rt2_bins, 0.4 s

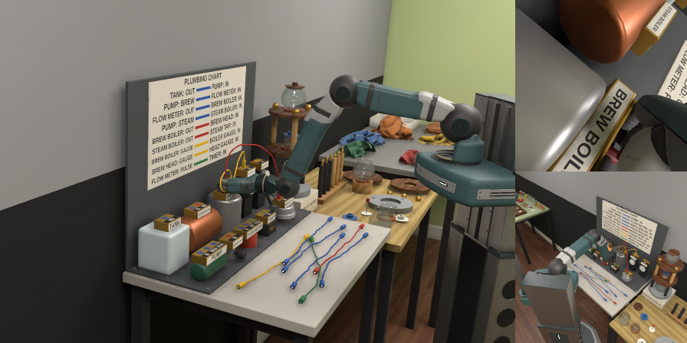R 648 -424 167, 34 -94 -8, 94 34 2, 0, tips 15 40 102, 19 50 111, 7 45 63. Base. Camera 1056 1526 777, -25 -93 -27, -97 24 6

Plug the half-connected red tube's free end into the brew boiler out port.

0 128 127 128 128 128 128 206 127 108 134 125 150 133 128 127 135 128 128 129
